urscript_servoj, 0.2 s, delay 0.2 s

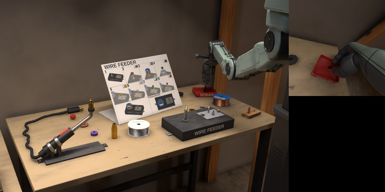R joints 9 57 45 -6 -64 10, 897 -136 93, 1 0 -100, 95 -32 1, 15, tips 19 40 149, 31 73 149, 8 75 150, -13 50 70. Torso joints 569. Base. Camera -801 703 675, 91 -24 -35, -25 -97 2
servoj([0.1650, 0.9889, 0.7786, -0.1072, -1.1229, 0.1734])
rq_move(222)
set_thumb([0.019, 0.040, 0.149])
set_index([0.031, 0.073, 0.149])
set_middle([0.008, 0.075, 0.150])
set_ring([-0.013, 0.050, 0.070])
set_torso([0.569])
set_base([0.000, 0.000, 0.0000])

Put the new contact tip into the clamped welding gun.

servoj([0.2318, 0.8347, 1.1536, -0.0150, -1.3437, 0.0231])
rq_move(170)
set_thumb([0.019, 0.028, 0.149])
set_index([0.031, 0.085, 0.149])
set_middle([0.009, 0.085, 0.150])
set_ring([-0.013, 0.048, 0.079])
